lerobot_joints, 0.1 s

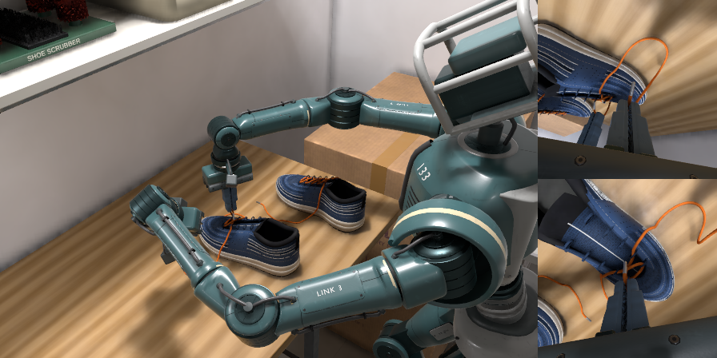R joints 91 -2 -91 48 91 -90 89, 569 12 124, 0 -1 -100, 64 77 -1, 2. L joints 72 35 -57 68 99 -84 -48, 586 159 153, 5 -60 -80, 97 21 -10, 2. Torso joints 372. Base. Camera 24 884 919, 37 -73 -57, -90 -43 -3
{"right_j1.pos": 91.0, "right_j2.pos": -1.5, "right_j3.pos": -90.9, "right_j4.pos": 47.8, "right_j5.pos": 91.3, "right_j6.pos": -90.5, "right_j7.pos": 88.9, "right_grip.pos": 2, "left_j1.pos": 71.8, "left_j2.pos": 35.1, "left_j3.pos": -57.3, "left_j4.pos": 67.7, "left_j5.pos": 98.9, "left_j6.pos": -84.1, "left_j7.pos": -47.9, "left_grip.pos": 2, "t1.pos": 372.2, "forward.pos": 0.0, "left.pos": 0.0, "turn_left.pos": 0.0}

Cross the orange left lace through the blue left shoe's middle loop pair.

{"right_j1.pos": 89.7, "right_j2.pos": -0.9, "right_j3.pos": -88.9, "right_j4.pos": 46.2, "right_j5.pos": 93.0, "right_j6.pos": -89.8, "right_j7.pos": 83.2, "right_grip.pos": 0, "left_j1.pos": 71.8, "left_j2.pos": 35.1, "left_j3.pos": -57.3, "left_j4.pos": 67.7, "left_j5.pos": 98.9, "left_j6.pos": -84.1, "left_j7.pos": -47.9, "left_grip.pos": 0, "t1.pos": 372.2, "forward.pos": 0.0, "left.pos": 0.0, "turn_left.pos": 0.0}
